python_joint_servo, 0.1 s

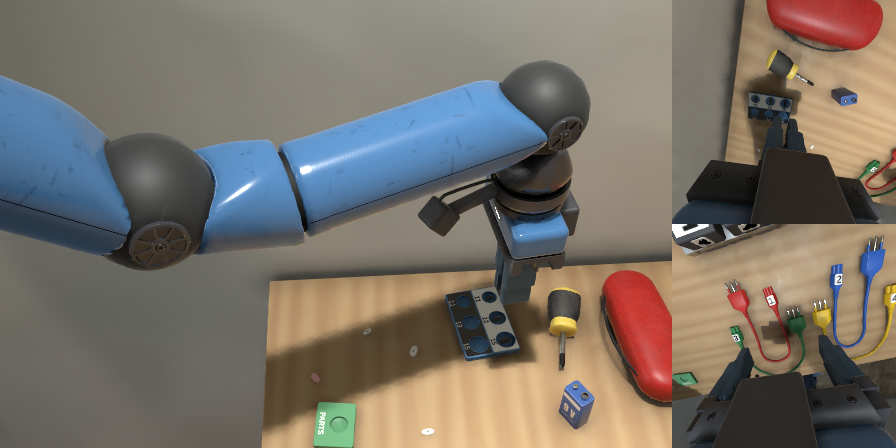R joints -30 28 75 0 -103 30, 530 44 106, 0 0 -100, 0 -100 0, 94. L joints 23 39 55 0 -94 -12, 609 440 99, 0 0 -100, 20 -98 0, 9. Torso joints 736. Camera 494 -90 737, -8 69 -72, 100 5 -6
right.servo_j([-0.524, 0.484, 1.308, 0.000, -1.792, 0.524])
right.gripper.move(0.094)
left.servo_j([0.400, 0.677, 0.954, -0.002, -1.635, -0.203])
left.gripper.move(0.009)
torso.move(0.736)

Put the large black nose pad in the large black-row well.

right.servo_j([-0.524, 0.485, 1.321, 0.000, -1.806, 0.524])
left.servo_j([0.400, 0.674, 0.977, -0.002, -1.654, -0.203])
torso.move(0.709)
